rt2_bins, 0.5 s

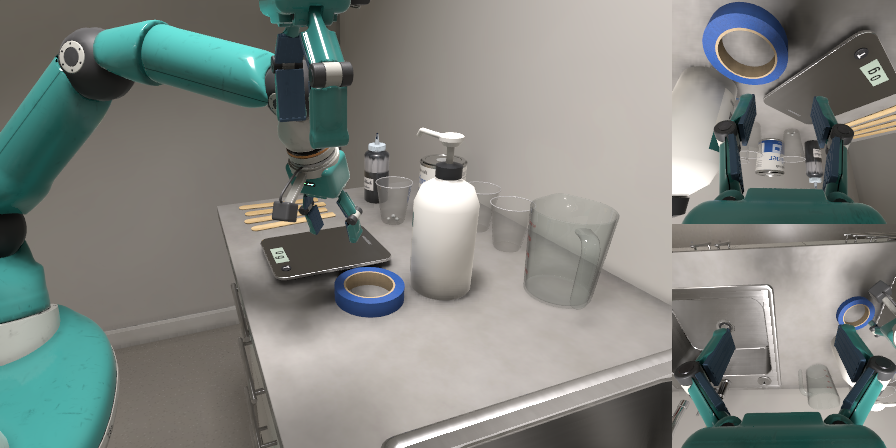R 474 -246 324, 0 0 -100, 0 100 0, 96. L 578 4 121, 29 26 -92, -67 74 0, 56. Camera 380 -588 396, 29 87 -40, 95 -33 -2

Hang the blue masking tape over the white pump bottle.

0 128 128 128 128 128 128 0 130 124 85 138 117 153 106
